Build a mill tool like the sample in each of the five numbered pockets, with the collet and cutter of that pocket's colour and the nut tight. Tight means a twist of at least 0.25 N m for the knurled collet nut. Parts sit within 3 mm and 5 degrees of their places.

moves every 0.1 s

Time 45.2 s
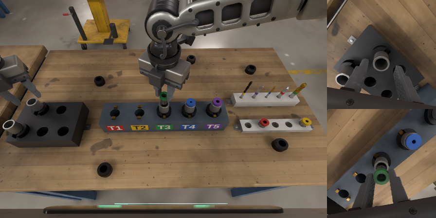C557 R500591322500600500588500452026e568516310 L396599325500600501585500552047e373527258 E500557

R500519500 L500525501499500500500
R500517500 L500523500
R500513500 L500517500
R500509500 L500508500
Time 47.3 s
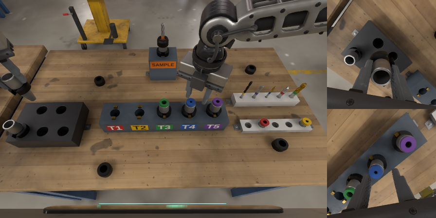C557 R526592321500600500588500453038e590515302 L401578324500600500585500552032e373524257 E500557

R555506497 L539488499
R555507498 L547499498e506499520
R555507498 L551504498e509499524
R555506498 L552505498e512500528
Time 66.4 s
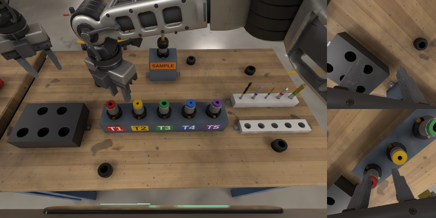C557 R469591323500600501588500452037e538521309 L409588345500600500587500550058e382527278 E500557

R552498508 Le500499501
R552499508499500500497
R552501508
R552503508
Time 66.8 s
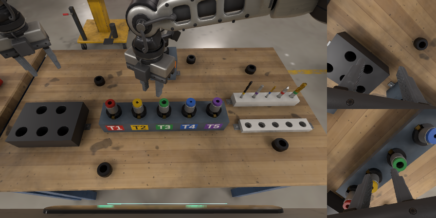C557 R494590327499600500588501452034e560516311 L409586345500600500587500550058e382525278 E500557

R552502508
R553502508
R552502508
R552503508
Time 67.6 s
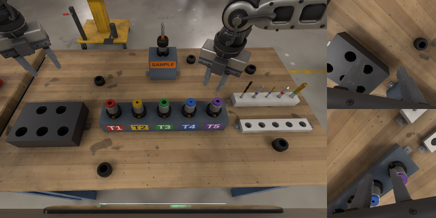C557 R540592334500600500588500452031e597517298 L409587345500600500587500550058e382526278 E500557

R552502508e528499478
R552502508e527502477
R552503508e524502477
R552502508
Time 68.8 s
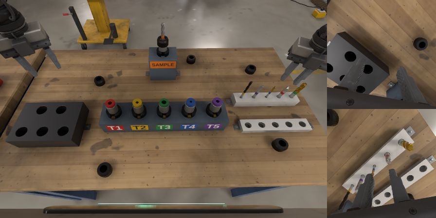C557 R606598344499600500588500452028e619522276 L409587345500600500587500550058e382526278 E500557

R519512503e499502501
R508510501
hold
hold
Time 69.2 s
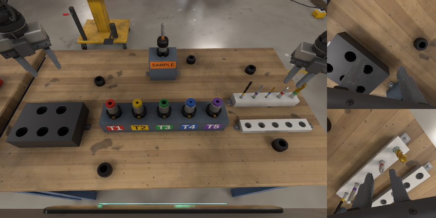C557 R609601344500600500588500452028e618523277 L409587345500600500587500550058e382526278 E500557

hold
hold
R500506500
R500514500
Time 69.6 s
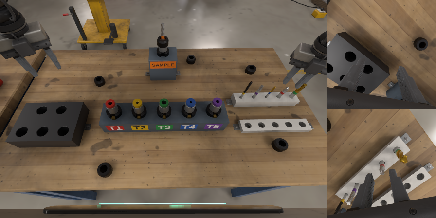C557 R609603345500600500588500452028e618523277 L409587345500600500587500550058e382526278 E500557

R500523499
R500528500
R500525500
R499517500
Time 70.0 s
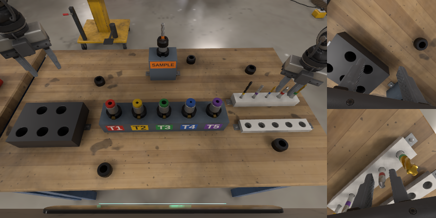C557 R609613344500600500588500452028e616527279 L409587345500600500587500550058e382526278 E500557

R500508500
hold
hold
R500500500500500499472
hold
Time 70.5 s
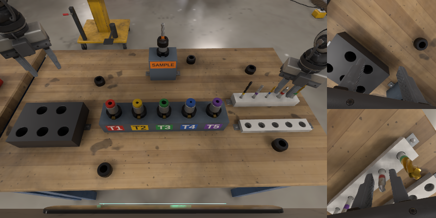C557 R609615344500600500588500452028e616528280 L409587345500600500587500550058e382526278 E500557

R499500500500500500500
hold
R500499500
R500494500
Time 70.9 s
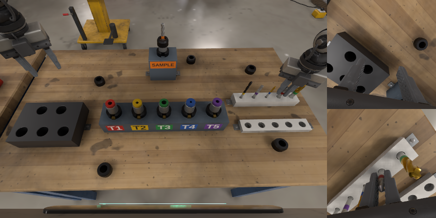C557 R609615344501600500588500452011e616528280 L409587345500600500587500550058e382526278 E500557

R500486500
R500472500
R499460500
R496452499
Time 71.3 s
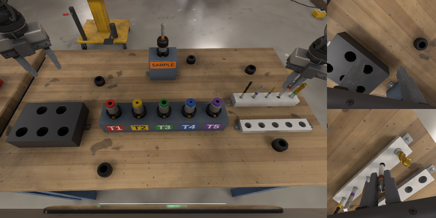C557 R609603344500600500588500452011e618524277 L409587345500600500587500550058e382526278 E500557

R491451498
R479460497
R466472495e499488500
R456484494e496489505
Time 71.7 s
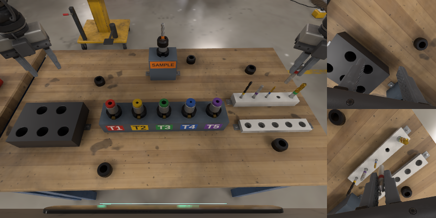C557 R600586343501600500588500452011e619518275 L409587345500600500587500550058e382526278 E500557

R449492492e493492510
R447497492
R447497492
R447496492
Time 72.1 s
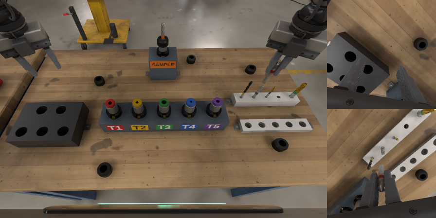C557 R577583339501600500588499452011e616515280 L409587345500600500587500550058e382526278 E500557

R447496492
R446496492e480492522
R446496492
R447496492 L500500500
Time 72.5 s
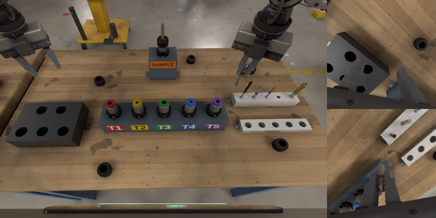C557 R554582336501600500588499452011e607512289 L409587345500600500587500550058e382526278 E500557

R447496492
R447496492
R447496492e466493522
R447497492e462493521
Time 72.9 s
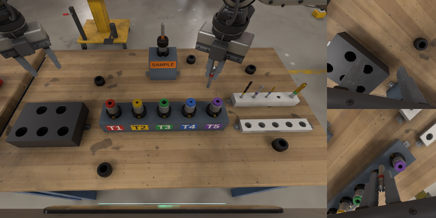C557 R531580332501600500588499452011e593510300 L409587345500600500587500550058e382526278 E500557

R447496492
R447496492
R447496492
R447496492
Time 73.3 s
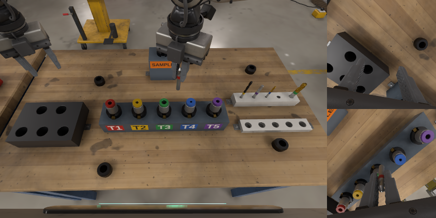C557 R507578329501600500588499452011e574509307 L409587345500600500587500550058e382526278 E500557

R447496492
R448496492
R448496492e452499502
R447496492e450499498
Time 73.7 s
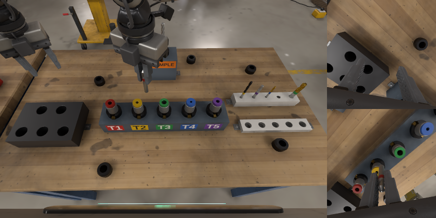C557 R484577325501600500588499452011e553510310 L409587345500600500587500550058e382526278 E500557

R447496492
R451498493
R458500494
R471504496
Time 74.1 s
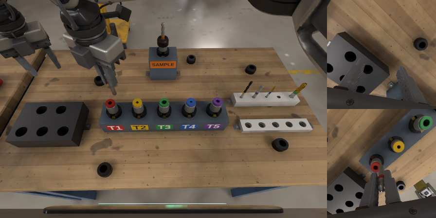C557 R463576322501600500588499452011e533511307 L409586345500600500587500550058e382526278 E500557

R484507498
R495505500
hold
hold
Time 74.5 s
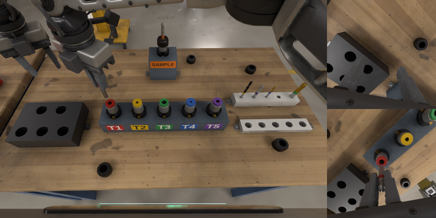C557 R459578321500600500588500452011e528513305 L409586345500600500587500550058e382525278 E500557

R500500500
R500501500
R500505500
R500510500
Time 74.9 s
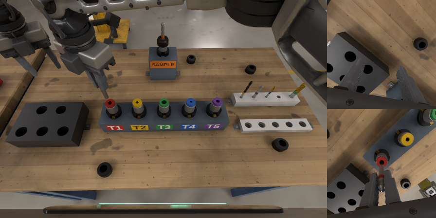C557 R459579321500600500588500452011e528513306 L409586345500600500587500550058e382526278 E500557

R500514500
R501515501500500501500
R500513501
R500511500
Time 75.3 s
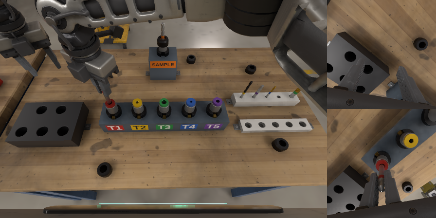C557 R459585321500600500588500452011e528517306 L409586345500600500587500550058e382526278 E500557

R500513499
R500517500
R500518500
R500516500
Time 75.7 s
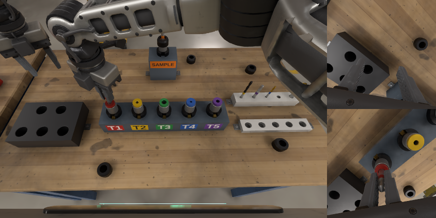C557 R459592321500600500588500452011e528520306 L409586345500600500587500550058e382526278 E500557

R500513500
R500509500
R500504500
hold
hold
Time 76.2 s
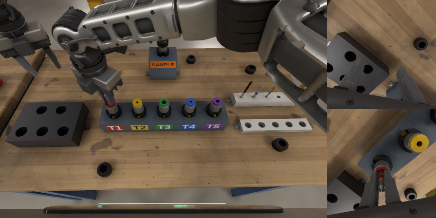C557 R459595321500600500588500452011e527523306 L409586345500600500587500550058e382526278 E500557

R500502500500500500512
hold
hold
hold
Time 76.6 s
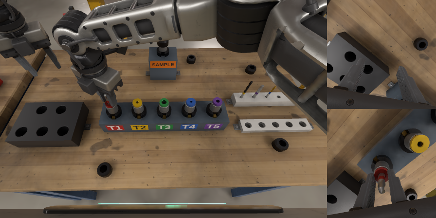C557 R459596321500600500588500452023e527523306 L409586345500600500587500550058e382526278 E500557

R500496500
R500491500
R500482500
R500472500
